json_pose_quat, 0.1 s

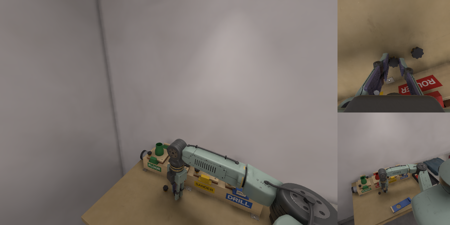R 632 197 31, 0 0 -100, 42 91 0, 26. Base. Camera 239 42 569, 85 43 -29, 45 -89 0
{"arm": {"position": [0.632, 0.197, 0.031], "rotation": [0.000, 0.217, 0.976, 0.001], "gripper": 0.026}, "base": [0.000, 0.000, 0.000]}

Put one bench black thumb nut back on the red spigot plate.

{"arm": {"position": [0.631, 0.197, 0.036], "gripper": 0.022}}
